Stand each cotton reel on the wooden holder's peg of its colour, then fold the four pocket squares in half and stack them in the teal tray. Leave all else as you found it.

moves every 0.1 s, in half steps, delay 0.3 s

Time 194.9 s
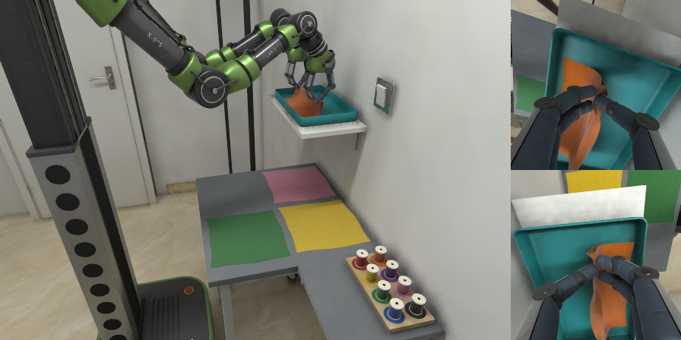C530 R549589524500600500402500478000t500494642i512508644m488509645e464561475 L538591573500600500591500541000t500506642i512493645m488491645e442567555

R525526502 L528522505
R525524502 L526522505
R523522501 L526520505
R523520501 L524518506
R522518500 L522516505
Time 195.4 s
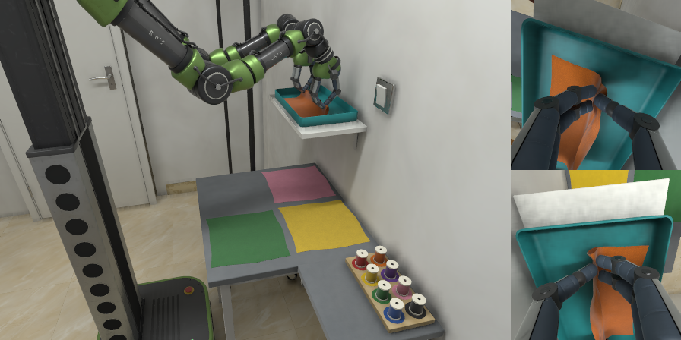C530 R554594525500600500402500478000t500494642i512508644m488509645e466559475 L543595574500600500592500540000t500506642i512492645m488491645e445565556

R521516502 L520514504
R519514501 L517512505
R515512500 L514510504
R509508499 L510506502
R505504498
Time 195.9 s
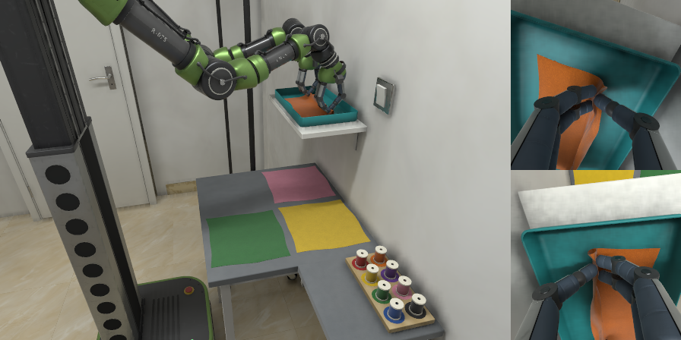C530 R559597526500600500402500478000t500494642i512508644m488509645e469556476 L548598575500600500592500540000t500506642i512492645m488491645e448563557

L502500501
hold
R499502497
hold
hold
hold
